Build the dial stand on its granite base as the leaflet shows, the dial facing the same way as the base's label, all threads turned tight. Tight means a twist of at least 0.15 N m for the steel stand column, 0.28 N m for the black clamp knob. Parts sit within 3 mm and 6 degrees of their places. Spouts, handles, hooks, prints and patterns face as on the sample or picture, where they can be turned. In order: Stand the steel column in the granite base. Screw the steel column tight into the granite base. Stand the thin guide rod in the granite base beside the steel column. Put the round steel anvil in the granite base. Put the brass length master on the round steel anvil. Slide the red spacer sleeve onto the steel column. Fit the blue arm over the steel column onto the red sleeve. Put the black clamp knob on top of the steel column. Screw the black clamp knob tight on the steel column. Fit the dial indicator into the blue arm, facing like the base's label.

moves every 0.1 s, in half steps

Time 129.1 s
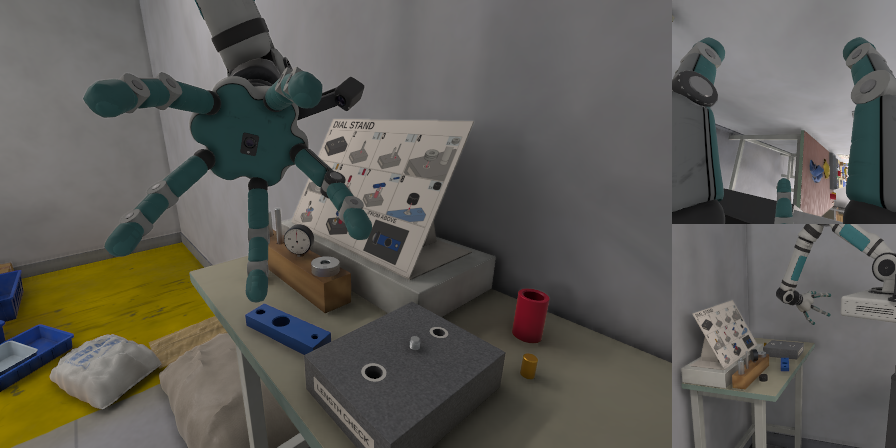C518 R482515306508535407405473482158t500410647i585472647m553573647r447573647l415472647e436403340

R498498497
R496496505505504496500t500504500i496501500m498497500r502497500l504501500
R493492515513508491500t500507500i493502500m496494500r504494500l507502500
R490484527524514482500t500510500i491503500m494492500r506492500l509503500
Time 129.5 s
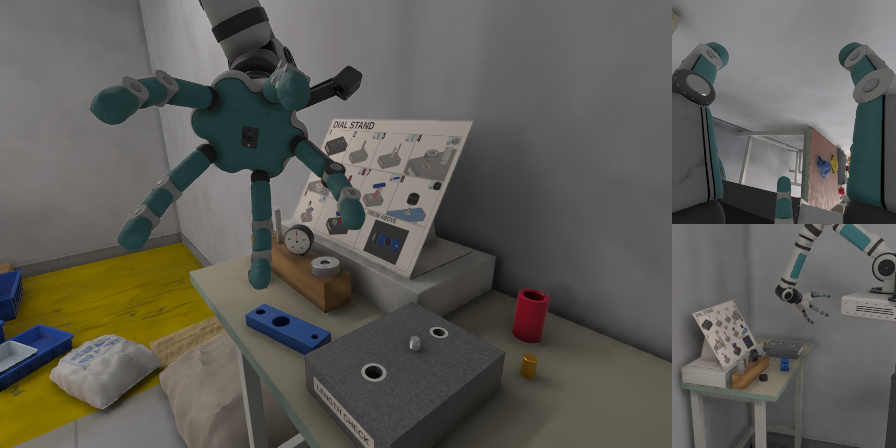C518 R481515308506539408404477484156t500414647i582473647m551570647r449570647l418473647e435401340

R486478538535522477500t500510500i490503500m494492500r506492500l510503500
R486476545540528473500t500509500i490503500m494491500r506491500l510503500
R484476546541530472500t500506500i490504500m494491500r506491500l510504500
R483476547541532472500t500505500i490504500m494491500r506491500l510504500
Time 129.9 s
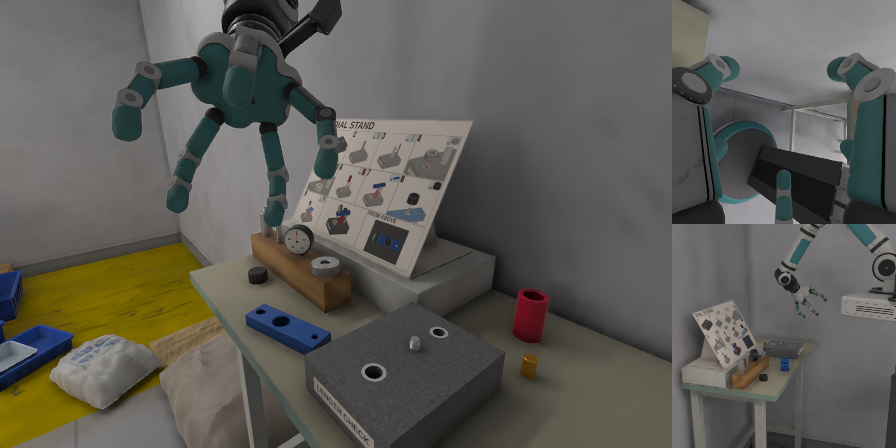C518 R478511318500563422400499499131t500426647i569477647m543559647r457559647l430477647e425390335

R483476547541532472500t500505500i496501500m498497500r502497500l504501500
R484476546540534473500t500507500i496501500m497497500r503497500l504501500
R484476546540534473500t500499500i495502500m496496500r504496500l505502500
R484476546540536473500t500512500i476508498m485480498r515480498l524508498
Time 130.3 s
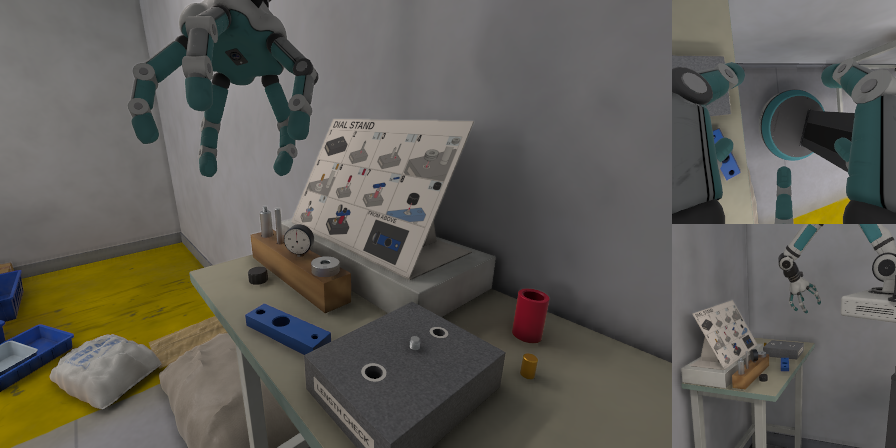C518 R474506331499586448406518530116t500431647i562480647m538552647r462552647l438480647e414381328

R482476546538536474500t500499500i499500500m500499500r500499500l501500500
R483478545539536476500t500502500
R483478545541538478500t500500499i509497500m506507500r494507500l491497500
R482478543541538478500t500501499i505498499m503505499r497505499l495498499
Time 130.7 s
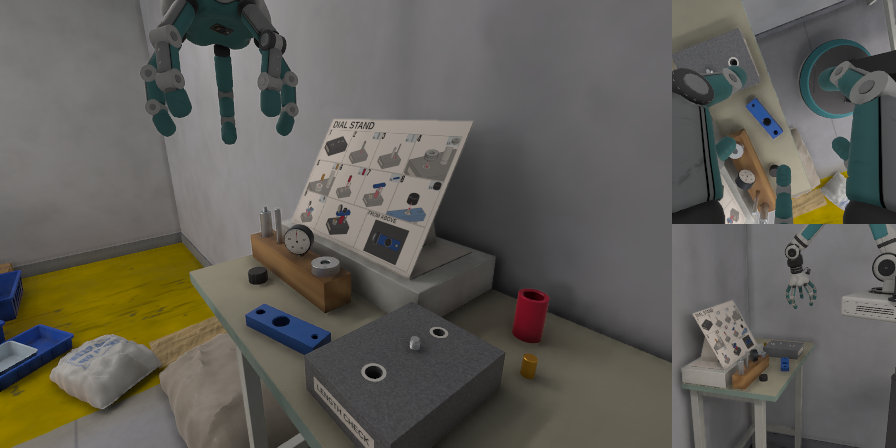C518 R471502343505597475423520561112t500435647i560480647m537551647r462551647l440480647e402375320

R482478543539538479500
R482480543539538479500t500499500m501502500r499502500
R482480543540540480500i501500500l499500500
R482480543541538482500
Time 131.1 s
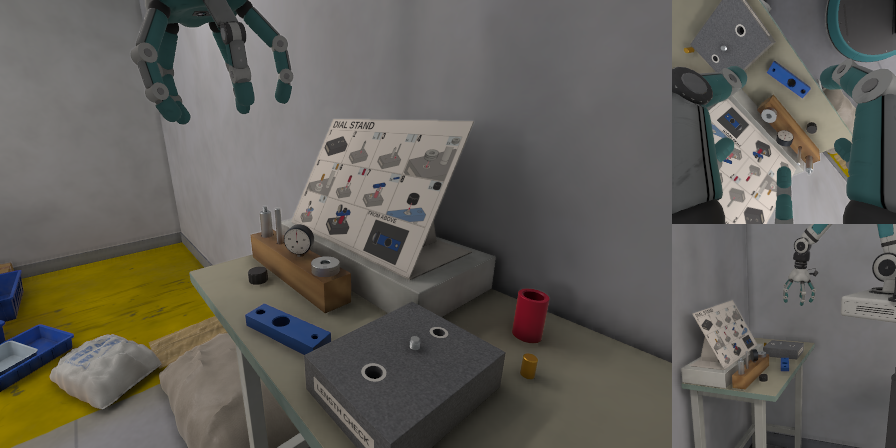C518 R467497354518598502448508585115t500434647i562480646m539553647r461553647l438480646e390371314

R484482542540536483500
R485484533532530486500
R489488523523522491500
R494492512514512495500
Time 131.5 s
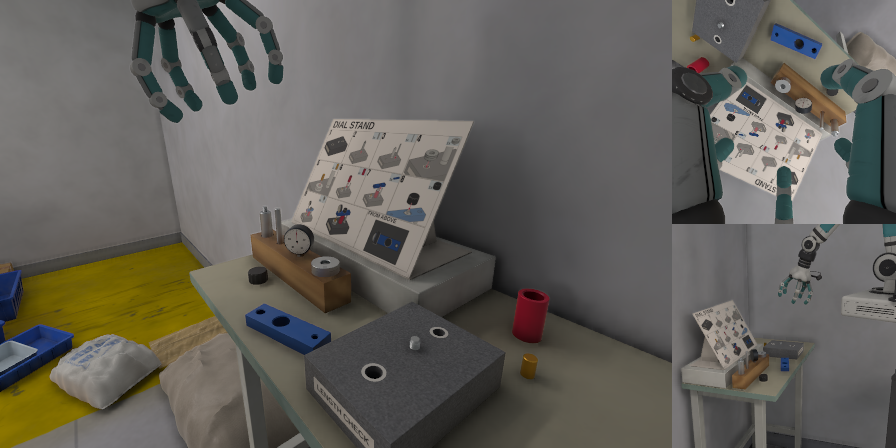C518 R465495361529594517467493594115t500434647i562480646m539553647r461553647l438480646e382370309

hold
hold
R500500497500500500500
hold
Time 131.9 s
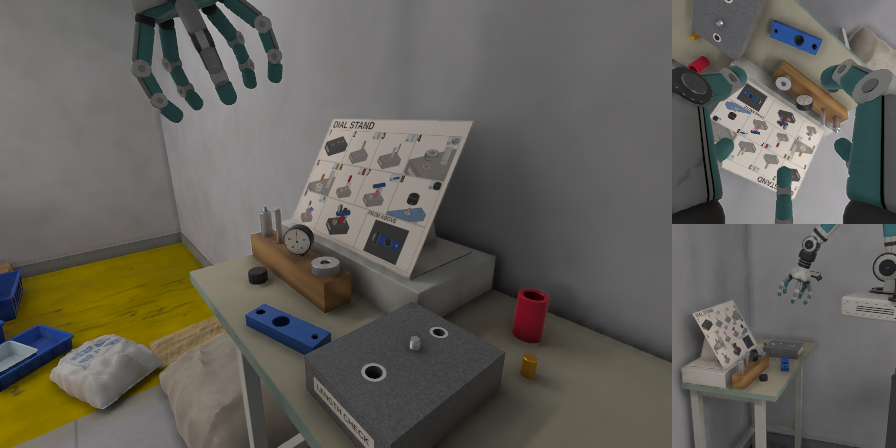C518 R465494362529594518468492594115t500434647i562480646m539553647r461553647l438480646e381370309

hold
R500506497e500508500
R500518497e500520500
R500532497e500534500
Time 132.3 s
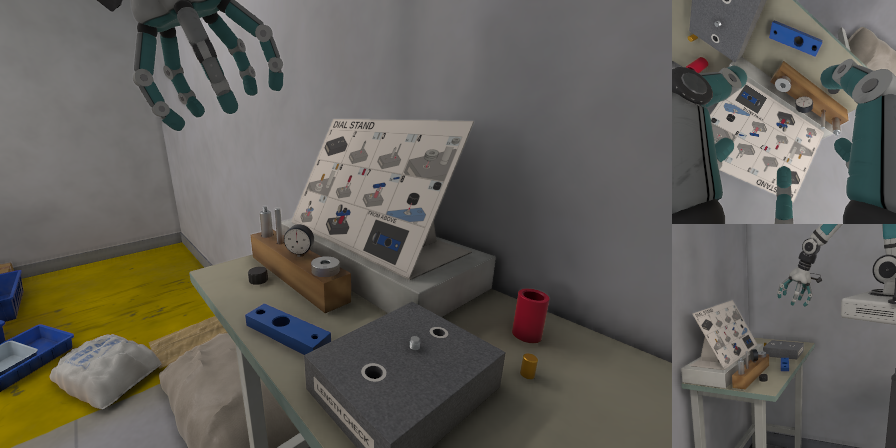C518 R465498362529594518467492594115t500434647i562480646m539553647r461553647l438480646e382372309

R499542498e501540502
R498550497e508542504
R499546496e505540504
R500540497e501540502
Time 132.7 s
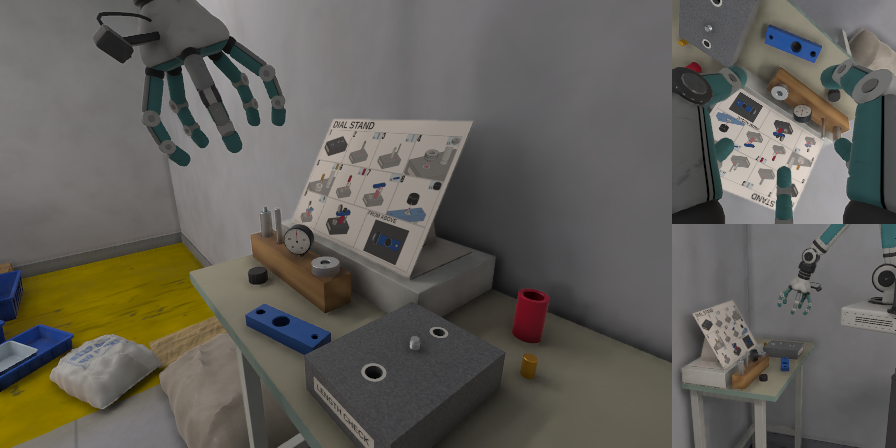C518 R465508362529594518467492594115t500434647i562480646m539553647r461553647l438480646e383380309

R500538497e500540500
R498538497e500540500
R498536497e499540498
R500538497e500540500
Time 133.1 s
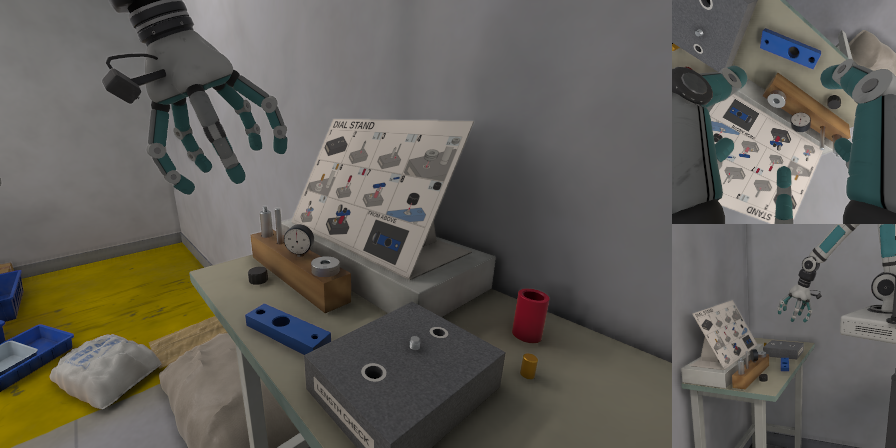C518 R465517362529594518467492594115t500434647i562480646m539553647r461553647l438480646e383389309

R500538497e500540500
R500538497e500540500
R499536498e499540498
R499538498e499540498
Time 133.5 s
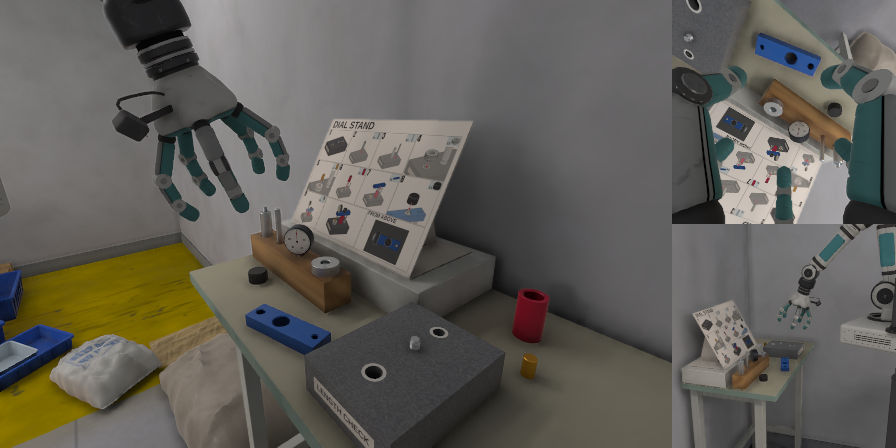C518 R465526362529594518467492594115t500434647i562480646m539553647r461553647l438480646e383398309

R498536497e497540500
R499528496e492538496
R500514497e492528496
hold
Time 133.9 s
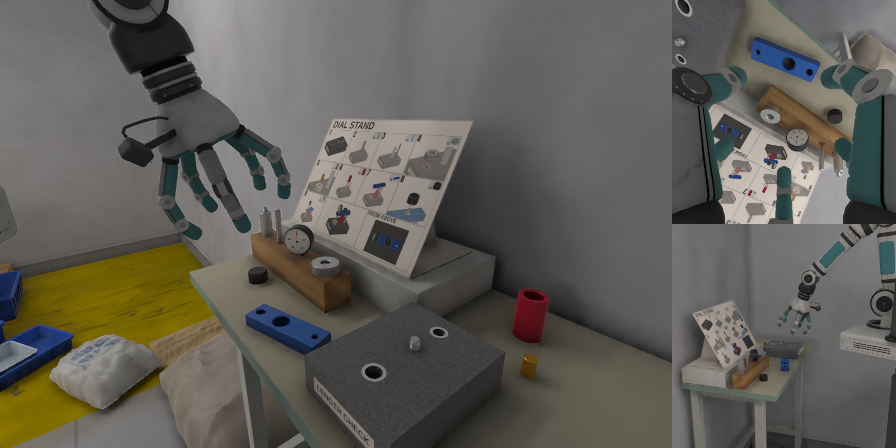C518 R465531362529594518467492594115t500434647i562480646m539553647r461553647l438480646e381406309

hold
hold
hold
hold
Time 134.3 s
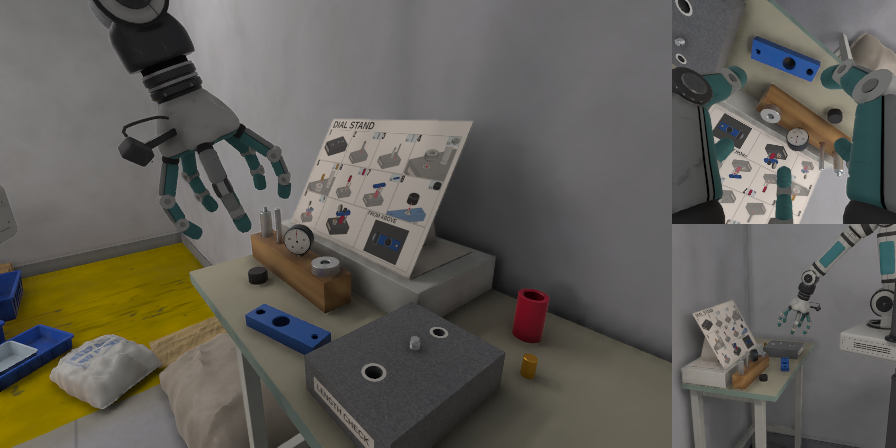C518 R465531362529594518467492594115t500434647i562480646m539553647r461553647l438480646e381406309

R497494520500494500500t500504500i497501500m498497500r502497500l503501500
R494488546498486501500t500507500i493502500m496495500r504495500l507502500
R492490580495476504500t500510500i490503500m494492500r506492500l510503500
R491496606494468505500t500509500i489504500m494491500r506491500l511504500
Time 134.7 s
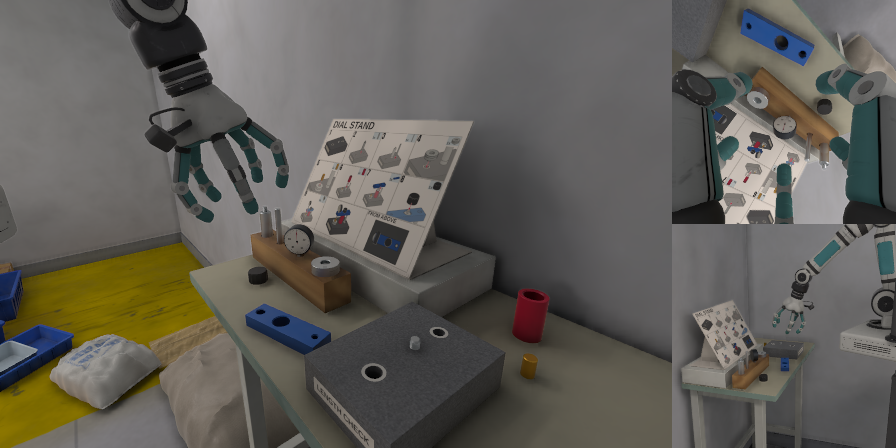C518 R464529375525595519455494589101t500442647i555482646m534548647r466548647l445482646e384406312

R491502619495466504500t500507500i489504500m493490500r507490500l511504500
R489504623497464500500t500507500i489504500m493490500r507490500l511504500
R487504624500464497500t500509500i489504500m493490500r507490500l511504500
R487506624502466496500t500511500i489504500m493490500r507490500l511504500
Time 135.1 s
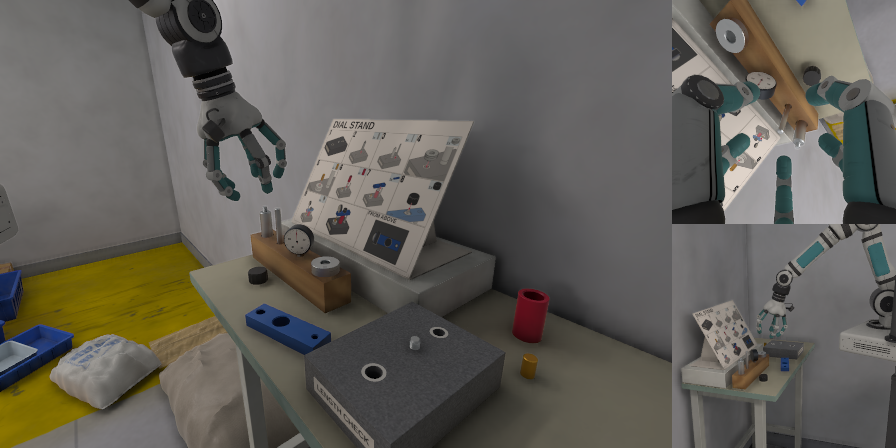C518 R461530400520595522436496576079t500450647i544486646m527538647r473538647l456486646e394410325

R487510621497468500500t500511500i489503500m493490500r507490500l511503500
R489514617491470504500t500511500i490503500m493491500r507491500l510503500
R492522603483476510500t500510500i495501500m497496500r503496500l505501500
R493528588476482515500t500505500i496501500m497496500r503496500l504501500
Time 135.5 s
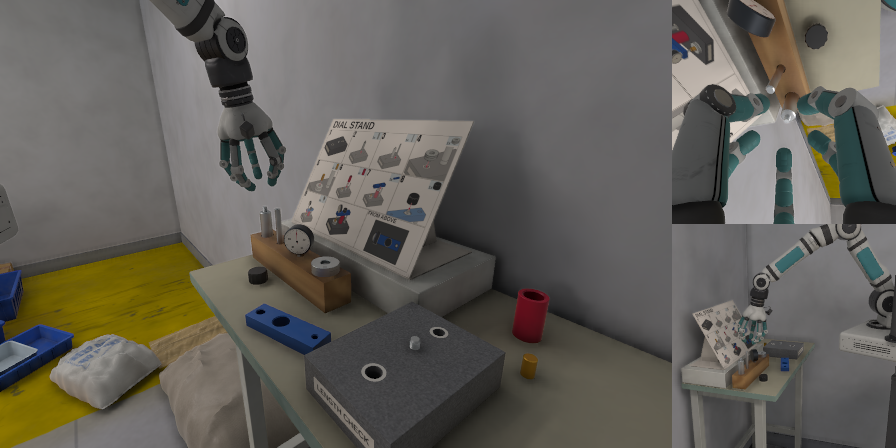C518 R458535428511598515420500559052t500465647i532489646m520528647r480528647l468489646e402419343

R494540569476484518500t500501500
R496548555477488517500t500505498i491503497m494491497r506491497l509503497
R498548534486492511500t500502500i499500500m500499500r500499500l501500500
R496542515494494505500t500504499i496501499m497497498r503497498l504501499
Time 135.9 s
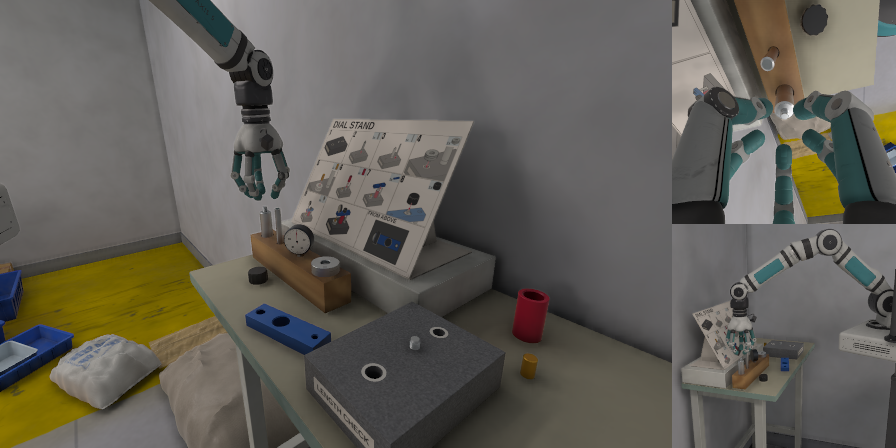C518 R458546438500600500415500552043t500469646i528491645m517523646r483523646l472491645e410434360

R497522502498498501500t500499501i503499501m502503501r498504501l497499501
Rm502503501
Rr498503501
hold
hold
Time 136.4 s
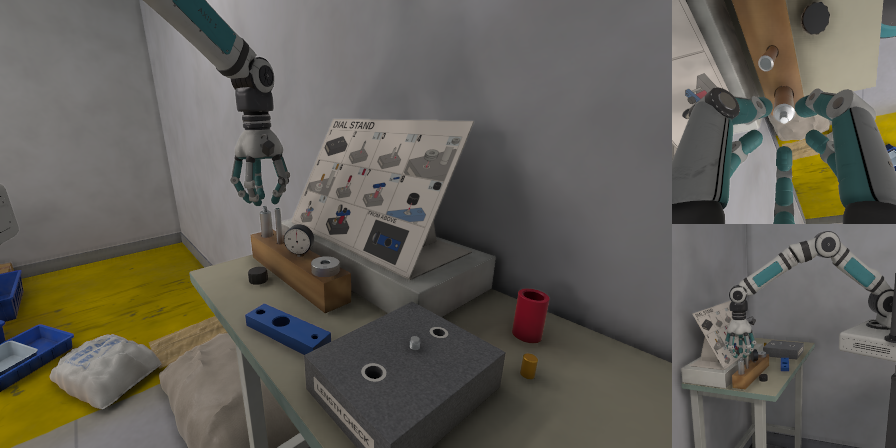C518 R457547439500600500415500552048t500468647i530490646m519526647r482526646l470490646e411436362

hold
R498496494
hold
hold
hold
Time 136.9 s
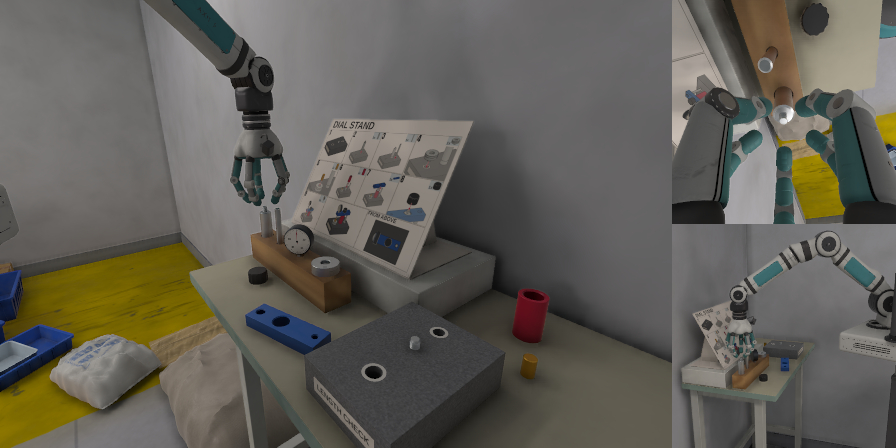C518 R457547438500600500415500552048t500468647i530490646m519526647r482526646l470490646e410435361

R499514498t500503500i498501500m498497500r501498500l502501500
R499532498t500502499m498497498r501497499
R498542497t500510496i488504495m492488494r508489495l512504495
R498540497t500502500i499500500m499498500r501499500l501500500
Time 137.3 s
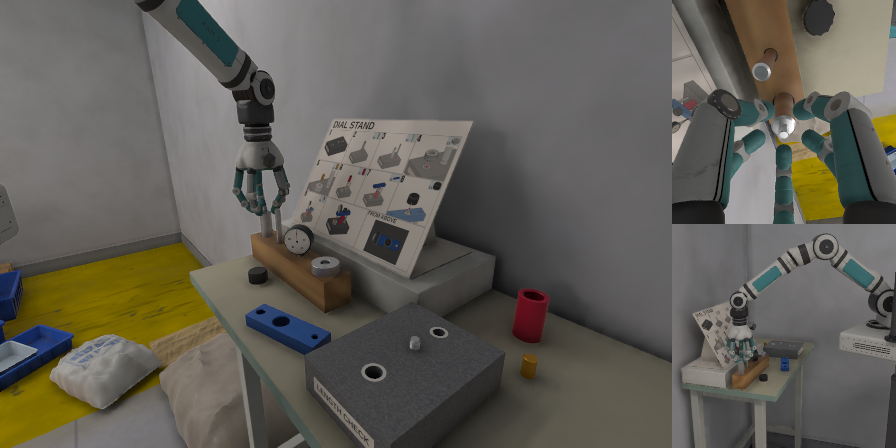C518 R457553438500600500415500552039t500472645i527491645m516522645r484522645l473491645e412438363

R498530497t500502501i498501501m499499502r501499501l502501501
R499522498t500500502i501500503m501501503r499501503l499500503
R499510498t500503501i498501501m498498501r501498501l502501501
Rt500504500i496501500m497496500r502497500l504501500
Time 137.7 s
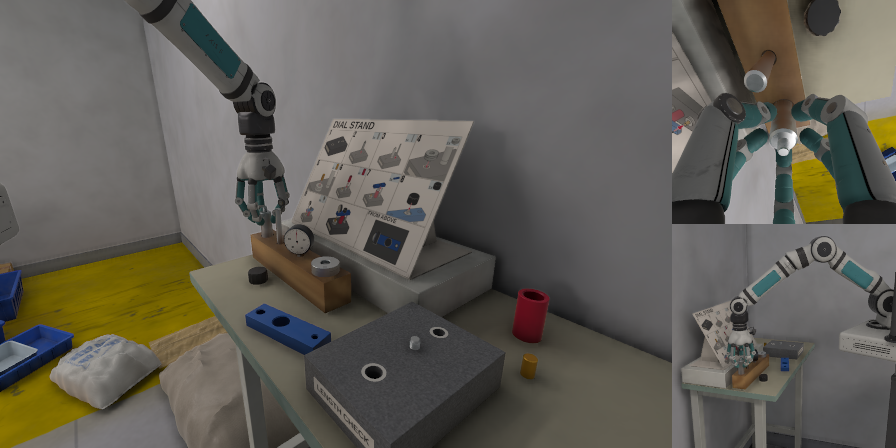C518 R457559438500600500415500552033t500475647i524492646m514519647r485520646l476492646e413440365

Rt500505500i495501500m497496500r503496500l505501500
Rt500505500i496501500m497496500l504501500
Rt500504500i496502500m497496500r503497500l504501500
Rt500505500i495502500m497496500r503496500l505502500
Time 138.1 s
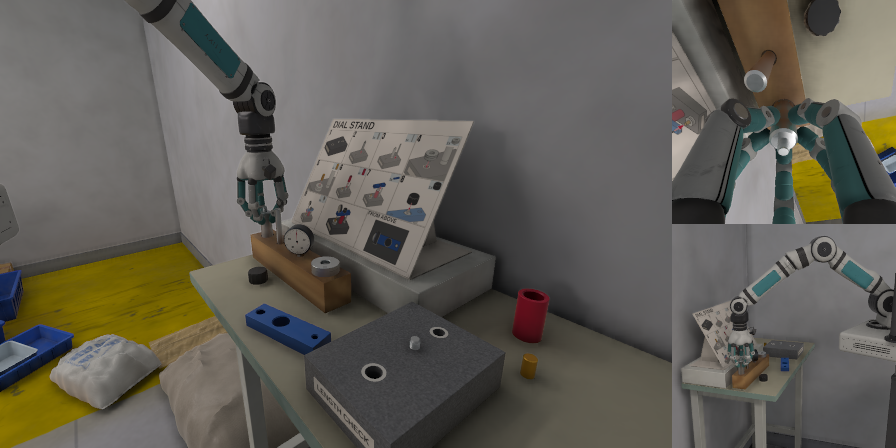C518 R457559438500600500415500552024t500480647i519494647m512516647r488517647l480493647e413440365

R498494497t500499500m499500500r503496500
R498474497t500502499i497501499m497497498r502498499l503501499
R499450498t500512493i486505491m490486490r509487491l515505491
R499424498t500521488i475508482m484477482r515479482l526508482
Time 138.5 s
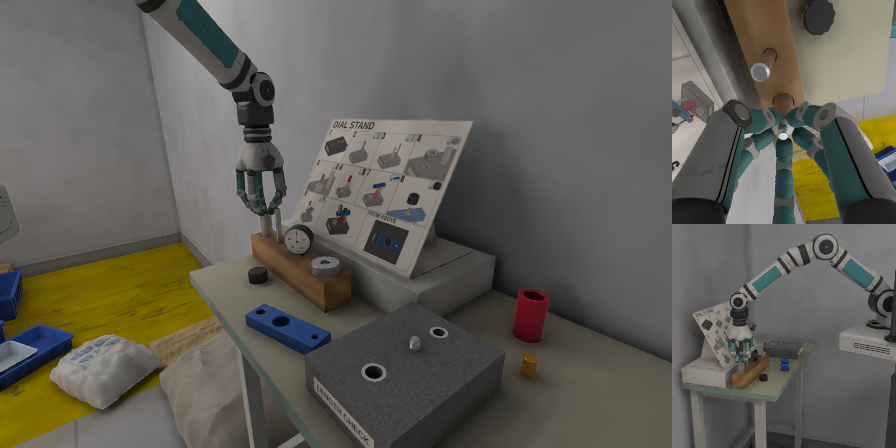C518 R457552438500600500415500552010t500486644i512496644m507510643r492511644l487496644e412438363

R499410496t500523486i471509478m482474478r517475478l530510478
R505404486502496499500t500514491i480507484m487482484r513483484l520507484
R514402475505492496500t500492505i508498506m505507506r495507506l492498506
R528418450511490492500t500496505i505499506m504505506r498505506l495499506
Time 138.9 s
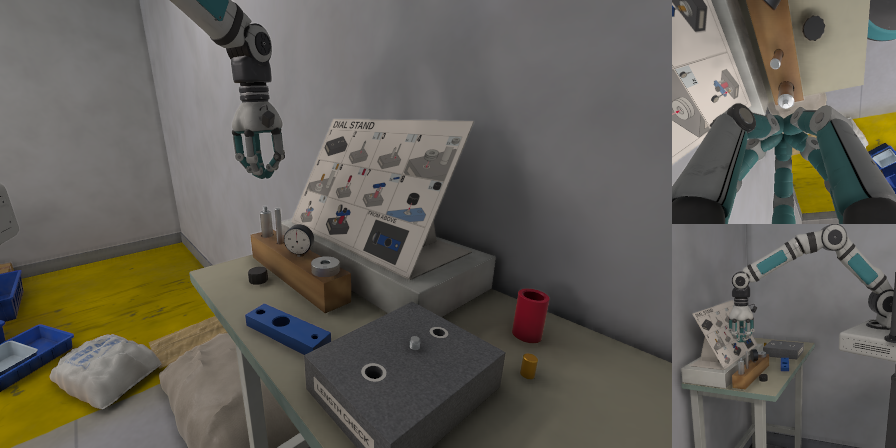C518 R459534436501600502413500550003t500489643i509496642m505507642r493508642l491497642e408429355

R541442428515490487500m502503505r498503505
R549466414517490483500t500503501i498501502m499499502r501499502l502501502
R551484410516488481500t500505500i496502500m498496500r503496500l505502500
R552494409513486478500t500505500i495502500m497495500r504495500l506502500
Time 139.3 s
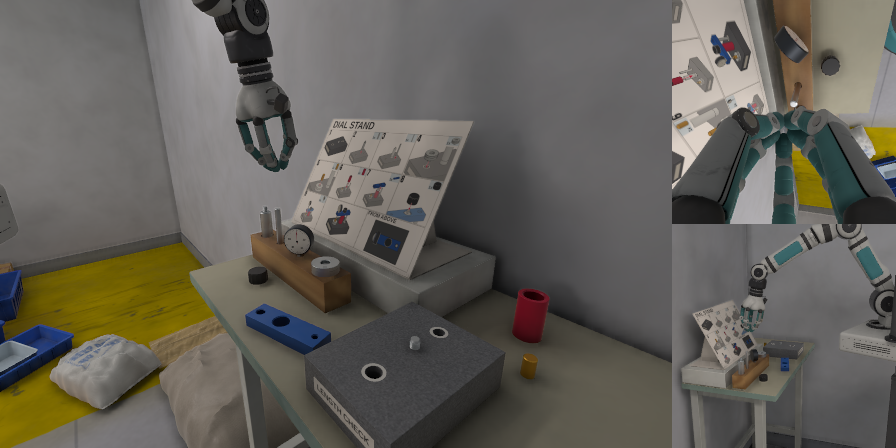C518 R471525417514598517409506541008t500488647i512496647m507509647r492510647l489497648e404418339

R554500408511486477500t500506500i494502499m496495501r504495499l507502500
R556504404503484480500t500506499i492502500m495494501r505493500l508502501
R561504400498482484500t500506498i489504500m494492499r507491500l510503499
R562506399492482486500t500507496i490503494m493491495r506491494l511503495
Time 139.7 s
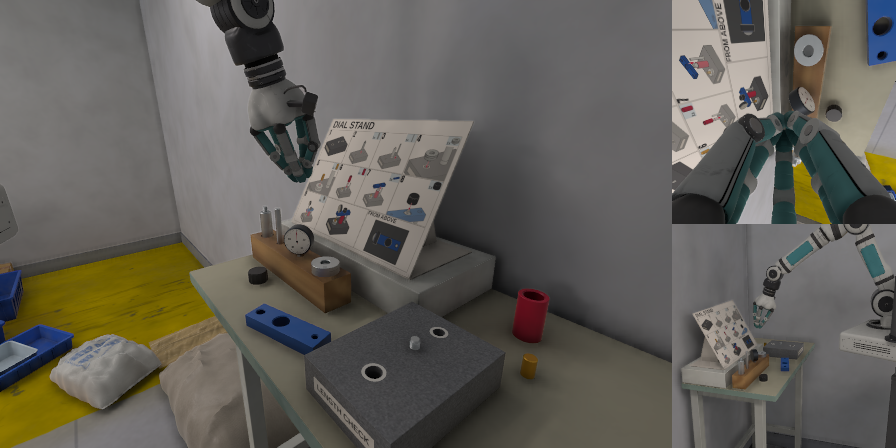C518 R485526396525594522406518530005t500490649i510497651m506508651r493509651l491497651e402413328

R561506398487482490500t500508496i490503493m493490495r507491493l512503495
R562504399485482493500
R562504399485482496500t500507496i492504494r506491494l510504495
R560504403482484503500m494491495
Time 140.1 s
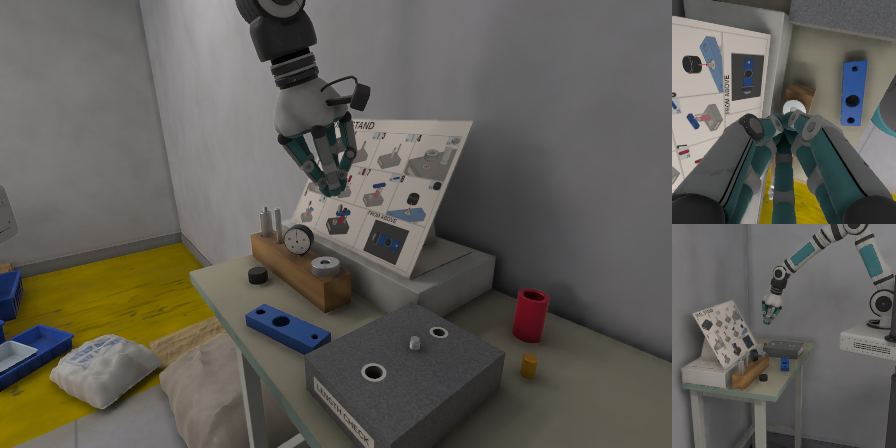C518 R499528374526595515404524514003t500490648i510496649m505507651r493509650l492498651e407413323

R558506407481484511500m495491495r506491494
R558506410482486516500
R557506413484488519500i492503495m494491495l509504495
R556510411487490522500t500506496r507491494
